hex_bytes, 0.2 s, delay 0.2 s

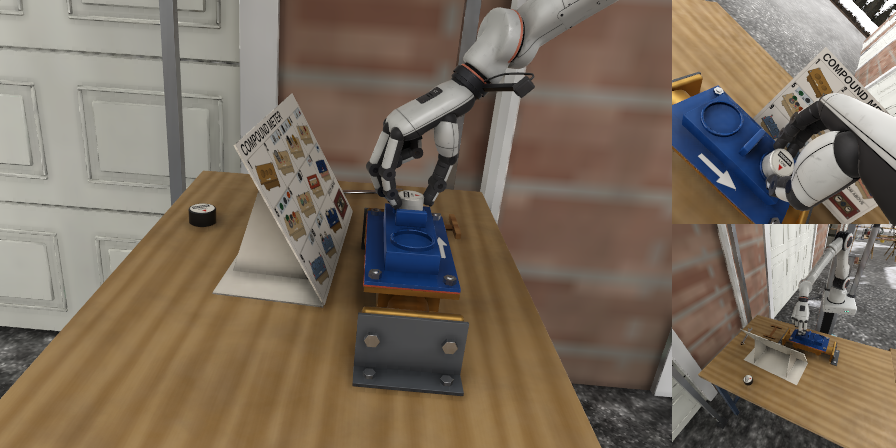R 150 342 923, 0 100 0, -99 0 -15, 37, tips 22 39 176, 34 97 178, 8 98 178, -15 61 79, -31 60 72. Base. Camera 516, 2 40 92, 100 -6 0

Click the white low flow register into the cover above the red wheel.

7FE7F77EF800800800AE78007E28018028158027FF815802800800800800800800800800800
